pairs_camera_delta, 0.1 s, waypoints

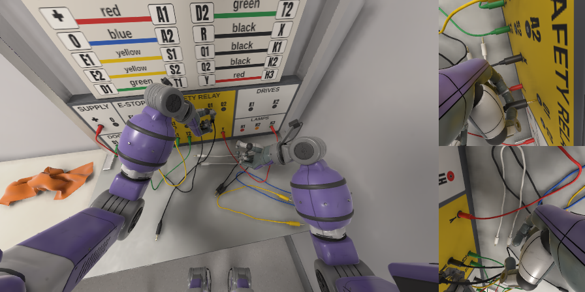R 52 13 506, -93 -23 28, 11 57 81, 11, tips 17 29 107, 17 65 107, 7 43 74, -10 40 66. L -16 -97 535, 78 -24 57, 31 -65 -69, 1, tips 17 -35 107, 19 -56 108, 7 -45 62, -11 -44 56. Base. Head 0 52. Camera 1363, 0 -62 -79

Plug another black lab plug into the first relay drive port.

R: position x=+0 y=+0 z=-1 rotation rx=+0.0 ry=+0.4 rz=+0.1 grip=+1 thumb thumb_x=+0 thumb_y=-1 thumb_z=+0 index index_x=+0 index_y=+1 index_z=+0 middle middle_x=+0 middle_y=+0 middle_z=+0 ring ring_x=+0 ring_y=+0 ring_z=+0 | L: position x=-1 y=-5 z=+3 grip=-1 thumb thumb_x=+2 thumb_y=-10 thumb_z=-5 index index_x=+2 index_y=+10 index_z=-5 middle middle_x=+0 middle_y=+0 middle_z=-1 ring ring_x=+0 ring_y=+0 ring_z=-1 | base forward=+0 left=+0 turn_left=+0.0 | head pan=+0.2 tilt=-0.5
